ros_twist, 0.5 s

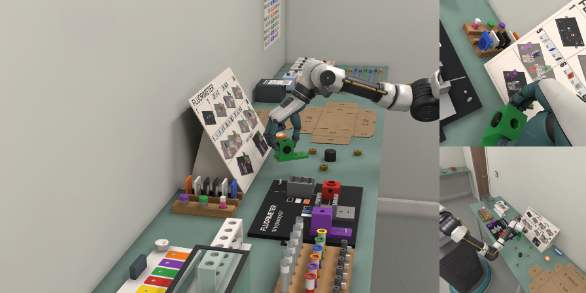R 512 -416 90, 0 0 -100, 98 22 0, 38, tips 15 19 124, 24 72 125, 7 73 125, -10 43 56, -22 42 51. Base. Camera 793 1193 670, -6 -94 -34, -100 7 -3

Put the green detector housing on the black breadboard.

twist: {linear: {x: 0.027, y: 0.086, z: 0.001}, angular: {x: -0.01, y: 0.00, z: 0.69}}
gripper: {position: 0.023}
thumb: {thumb_x: 0.000, thumb_y: 0.000, thumb_z: 0.000}
index: {index_x: 0.000, index_y: 0.000, index_z: 0.000}
middle: {middle_x: 0.000, middle_y: 0.000, middle_z: 0.000}
ring: {ring_x: 0.000, ring_y: 0.000, ring_z: 0.000}
little: {little_x: 0.000, little_y: 0.000, little_z: 0.000}
cmd_vel: {linear: {x: 0.000, y: 0.000}, angular: {z: 0.000}}
